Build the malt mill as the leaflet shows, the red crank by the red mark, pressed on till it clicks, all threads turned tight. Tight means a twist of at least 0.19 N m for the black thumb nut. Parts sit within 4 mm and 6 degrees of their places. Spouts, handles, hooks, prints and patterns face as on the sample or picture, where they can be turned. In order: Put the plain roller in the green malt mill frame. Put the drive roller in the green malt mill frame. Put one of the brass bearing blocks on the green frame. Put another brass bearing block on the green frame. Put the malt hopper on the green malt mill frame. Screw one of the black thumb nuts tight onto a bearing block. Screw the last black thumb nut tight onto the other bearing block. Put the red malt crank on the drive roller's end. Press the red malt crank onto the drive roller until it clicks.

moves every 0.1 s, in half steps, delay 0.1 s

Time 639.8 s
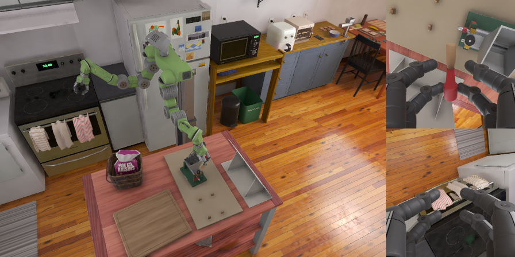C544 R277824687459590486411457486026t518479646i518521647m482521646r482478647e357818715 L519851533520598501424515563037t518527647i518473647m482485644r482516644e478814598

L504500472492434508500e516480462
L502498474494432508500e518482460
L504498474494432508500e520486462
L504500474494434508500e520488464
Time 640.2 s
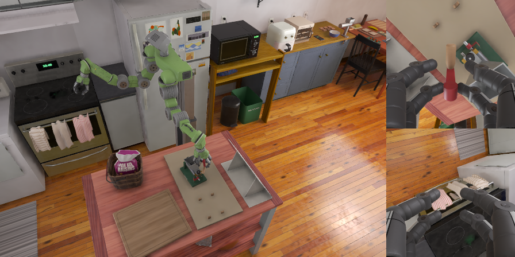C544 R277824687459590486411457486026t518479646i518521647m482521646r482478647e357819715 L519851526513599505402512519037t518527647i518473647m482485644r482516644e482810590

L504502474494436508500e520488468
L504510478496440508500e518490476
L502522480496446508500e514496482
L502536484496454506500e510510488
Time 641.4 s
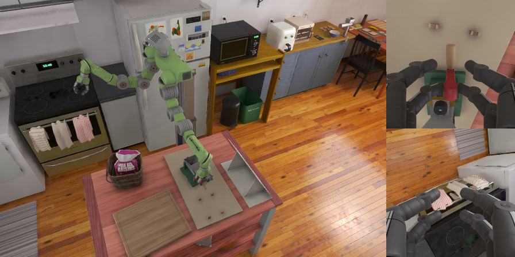C544 R277824687459590486411457486026t518479646i518521647m482521646r482478647e357819715 L519888517499600505415502448037t518527647i518473647m482485644r482516644e488825584

L500540504
L500516502
hold
hold
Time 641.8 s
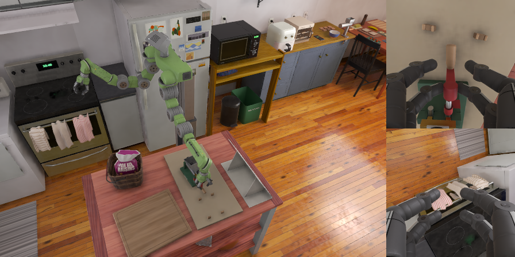C544 R277824687459590486411457486026t518479646i518521647m482521646r482478647e357819715 L519896517499600505415502448037t518527647i518473647m482485644r482516644e487827584

hold
hold
hold
L502496504
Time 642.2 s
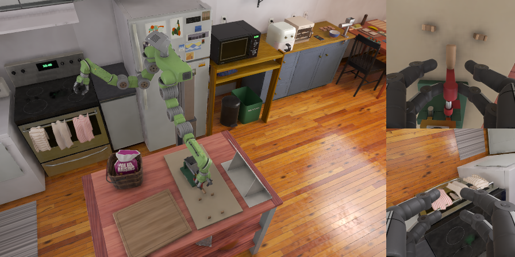C544 R277824687459590486411457486026t518479646i518521647m482521646r482478647e357819715 L519896517499600505415502448037t518527647i518473647m482485644r482516644e487827584

hold
hold
hold
L500500506498500500500
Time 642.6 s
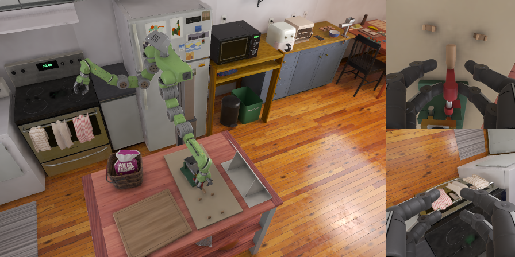C544 R277824687459590486411457486026t518479646i518521647m482521646r482478647e357819715 L520896517499600505415502448037t518527647i518473647m482485644r482516644e488827584

L498500508494502500500
L498502512492502498500
L496500514492502498500
L494500514
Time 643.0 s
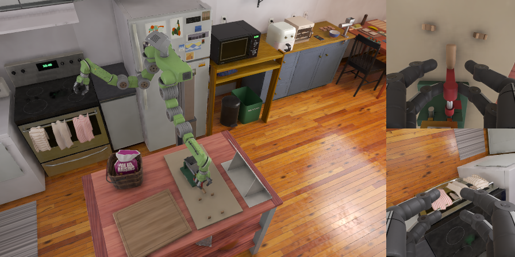C544 R277824687459590486411457486026t518479646i518521647m482521646r482478647e357819715 L519897518500600501414500449037t518527647i518473647m482485644r482516644e486830587

L494498514498500500500
L494500514
L494498514
L494498514
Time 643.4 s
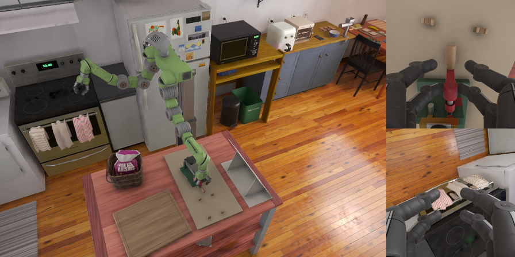C544 R277824687459590486411457486026t518479646i518521647m482521646r482478647e357819715 L518897521500600499414500449037t518527647i518473647m482485644r482516644e485833591

L496498512
L498498508
L498498506
hold
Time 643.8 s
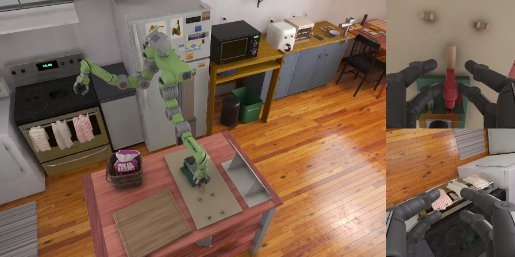C544 R277824687459590486411457486026t518479646i518521647m482521646r482478647e357819715 L517897522500600499414500449037t518527647i518473647m482485644r482516644e484834593

hold
hold
L500498506
L498498508
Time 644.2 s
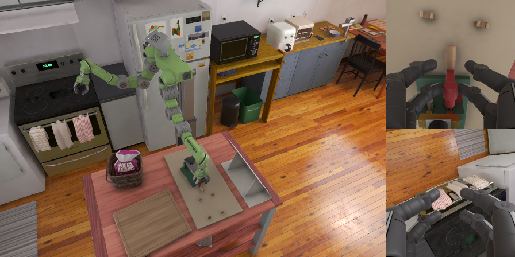C544 R277824687459590486411457486026t518479646i518521647m482521646r482478647e357819715 L516897522500600499414500449037t518527647i518473647m482485644r482516644e483835593

L496498512
L496498514
L494498514
L496498512
